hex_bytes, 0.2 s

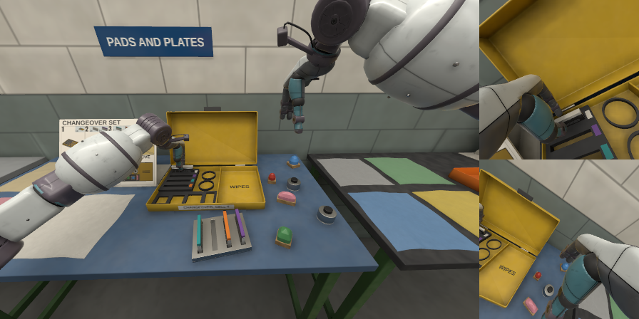R 154 128 481, 0 100 0, 0 0 100, 119, tips 21 -14 152, 30 130 154, 6 130 155. L -273 385 652, 2 100 6, 11 5 -99, 7, tips 21 -39 153, 24 -77 155, 9 -55 87. Base. Camera 1302, 0 48 88, 100 0 0

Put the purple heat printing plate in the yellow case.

8008008008008008000008008008008008008008008008007FF8037D4800800800F49800800800800800800800813820800800800
